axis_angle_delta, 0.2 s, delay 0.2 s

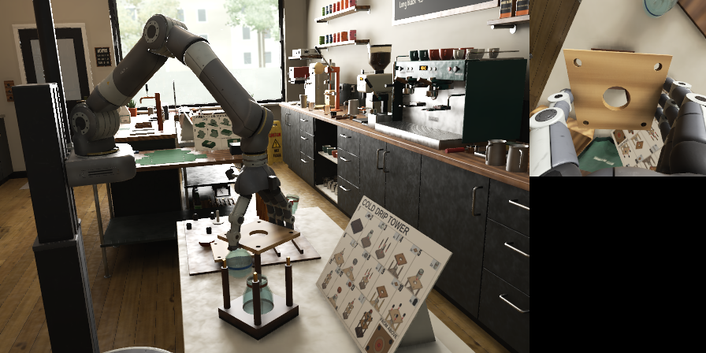R 432 -508 1015, 1 1 -100, 90 44 1, 145, tips 0 -87 176, 30 81 178, 0 81 178, -30 81 179. Base. Camera 119 -1527 1427, 30 92 -25, 95 -32 -4

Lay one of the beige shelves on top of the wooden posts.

position: -1.3 -0.9 -3.8; rotation: -0.19 0.96 0.21 0.3; gripper: 13.1; thumb: 0.0 1.3 0.4; index: 0.0 -0.7 0.2; middle: 0.0 -0.7 0.2; ring: 0.0 -0.6 0.2
base: 0.0 0.0 0.0
